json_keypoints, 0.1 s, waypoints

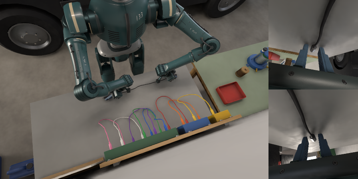R 269 -184 816, 2 -71 -71, 100 3 0, 25. L 248 336 816, -4 71 -70, -100 -4 1, 25. Base. Camera 639 -160 1760, -36 17 -92, 31 95 5
{"right": {"points": [266.4, -98.7, 900.2, 246.4, -184.4, 815.5, 291.8, -182.9, 815.5]}, "left": {"points": [252.7, 250.9, 900.3, 225.1, 335.0, 816.0, 270.4, 337.0, 815.4]}, "base": [0.0, 0.0, 0.000]}

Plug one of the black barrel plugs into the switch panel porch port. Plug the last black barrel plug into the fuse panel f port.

{"right": {"points": [266.5, -98.9, 899.6, 258.8, -184.0, 814.8, 279.3, -183.4, 814.7]}, "left": {"points": [252.7, 251.7, 899.4, 237.6, 335.9, 814.6, 258.0, 336.7, 814.3]}, "base": [-0.3, -0.3, 0.000]}
